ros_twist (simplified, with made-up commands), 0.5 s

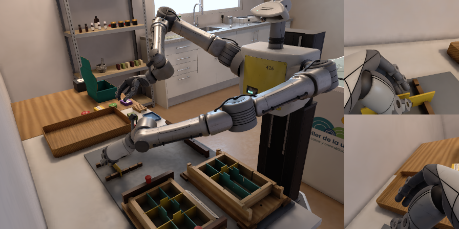R 659 -348 1025, 79 20 -57, 24 -97 0, 30, tips 15 28 134, 25 73 135, 7 74 135, -11 44 71. L 805 -189 845, -4 -61 -79, -100 0 5, 14, tips 16 -36 134, 26 -66 135, 7 -66 135, -11 -43 71. Base. Camera 1069 687 1449, -49 -75 -43, -82 57 -6

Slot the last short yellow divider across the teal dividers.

right_twist: {linear: {x: 0.000, y: 0.000, z: 0.000}, angular: {x: 0.00, y: 0.00, z: 0.00}}
right_gripper: {position: 0.030}
right_thumb: {thumb_x: 0.000, thumb_y: 0.000, thumb_z: 0.000}
right_index: {index_x: 0.000, index_y: 0.000, index_z: 0.000}
right_middle: {middle_x: 0.000, middle_y: 0.000, middle_z: 0.000}
right_ring: {ring_x: 0.000, ring_y: 0.000, ring_z: 0.000}
left_twist: {linear: {x: 0.000, y: 0.000, z: -0.003}, angular: {x: 0.00, y: 0.00, z: 0.00}}
left_gripper: {position: 0.005}
left_thumb: {thumb_x: 0.001, thumb_y: -0.007, thumb_z: 0.000}
left_index: {index_x: 0.000, index_y: 0.010, index_z: 0.000}
left_middle: {middle_x: 0.000, middle_y: 0.011, middle_z: 0.000}
left_ring: {ring_x: 0.000, ring_y: 0.000, ring_z: 0.000}
cmd_vel: {linear: {x: 0.000, y: 0.000}, angular: {z: 0.000}}
